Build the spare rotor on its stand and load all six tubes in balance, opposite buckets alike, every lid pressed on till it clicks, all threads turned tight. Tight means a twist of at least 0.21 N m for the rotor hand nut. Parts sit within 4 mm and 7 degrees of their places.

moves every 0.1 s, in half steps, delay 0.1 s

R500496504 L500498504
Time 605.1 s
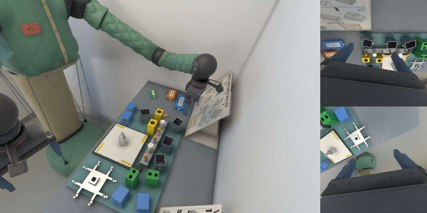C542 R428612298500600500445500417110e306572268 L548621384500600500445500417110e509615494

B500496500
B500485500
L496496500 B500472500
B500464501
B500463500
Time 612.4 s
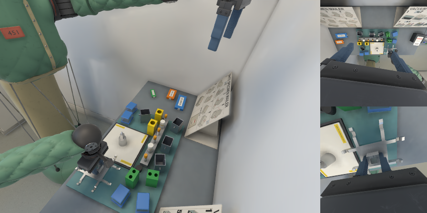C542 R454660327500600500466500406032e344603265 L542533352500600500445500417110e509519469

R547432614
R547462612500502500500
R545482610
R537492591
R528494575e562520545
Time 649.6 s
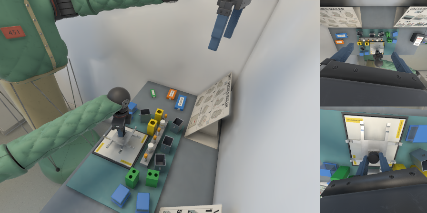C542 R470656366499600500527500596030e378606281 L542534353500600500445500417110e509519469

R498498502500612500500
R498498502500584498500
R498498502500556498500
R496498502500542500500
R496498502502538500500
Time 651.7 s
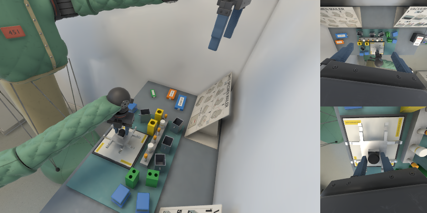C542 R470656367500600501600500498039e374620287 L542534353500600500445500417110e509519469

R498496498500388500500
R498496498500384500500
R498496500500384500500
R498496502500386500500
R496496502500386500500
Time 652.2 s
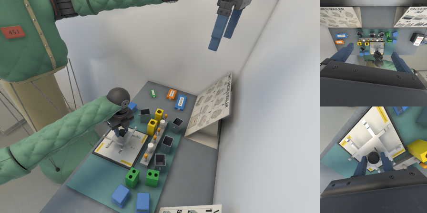C542 R470656366500600500564500577039e376610283 L542534353500600500445500417110e509519469

R496496500500384500500
R496498500500386500500
R498498500502386500500
R498496500502386500500
R498496500500386500500
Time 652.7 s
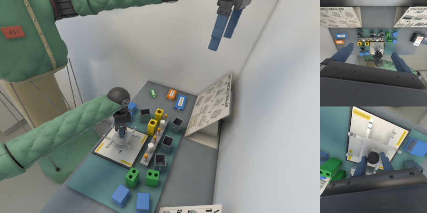C542 R470656366500600500469500595039e379599279 L542534353500600500445500417110e509519469

R498496500500384500500
R498496500500384500500
R498498500500386500500
R498496500500388500500
R498496502500386500500
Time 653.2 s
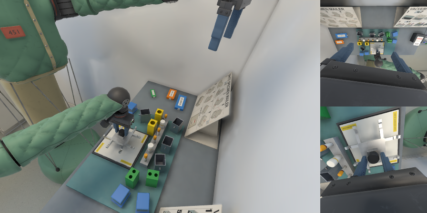C542 R470656366500600499403500523039e382589277 L542534353500600500445500417110e509519469

R498496500500384500500
R498498500502386500500
R498498500500384500500
R496498500500384500500e514468501
R496496500500388500500
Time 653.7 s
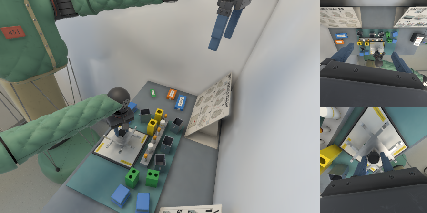C542 R470656366500600500437500423039e385579276 L542534353500600500445500417110e509519469

R498496500500388500500
R498496500500388500500
R498498502500406500500
R498496500500426500500
R496498500500460500500
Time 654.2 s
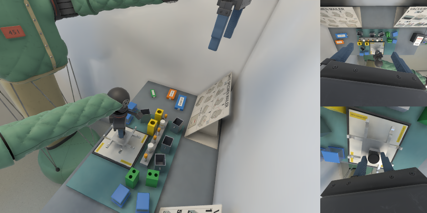C542 R470656366500600500523500403039e387572276 L542534353500600500445500417110e509519469

hold
R498498500500498500500
R498496500
hold
R498496502500502500487
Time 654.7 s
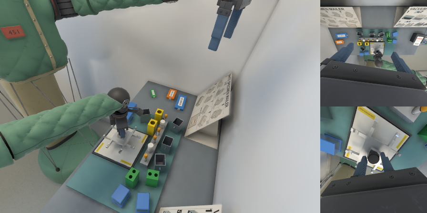C542 R470656366500600500534500406039e387572276 L542534353500600500445500417110e509519469

hold
R498498500500508500500
R496498500500524500500
R496498502500546500500
R496498502500576500500
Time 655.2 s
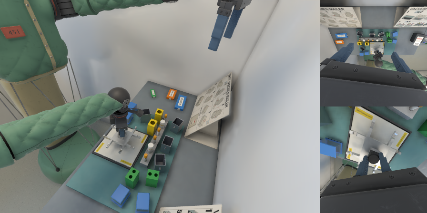C542 R470656366500600500518500402031e387573276 L542534353500600500445500417110e509519469

R496498502500598500500
R496498502500612500500
R496498502500612500500
R496498502500612500500
R496498502500612500500
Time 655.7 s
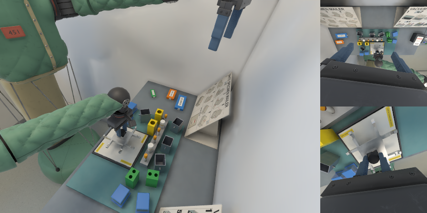C542 R470656366500600500433500426031e385580276 L542534353500600500445500417110e509519469

R496498502500614500500e496532506
R496498502500614500500
R496498502500612500500
R496498502500614500500
R498498502500612498500
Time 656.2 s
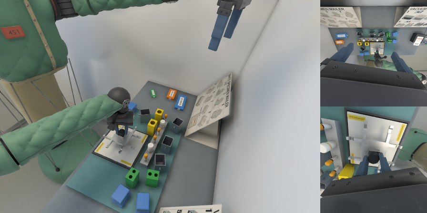C542 R470656366500600499400500506031e383586277 L542534353500600500445500417110e509519469

R498498502500612498500
R498498502500612500500
R498498502502612500500
R498498502502610498500
R498498502500612498500
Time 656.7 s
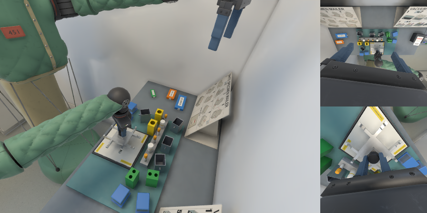C542 R470656366500600500458500591031e379598279 L542534353500600500445500417110e509519469

R498498502500612500500
R498498502500612500500
R498498502500614500500
R498498502500610500500
R498498502500610500500e493542517
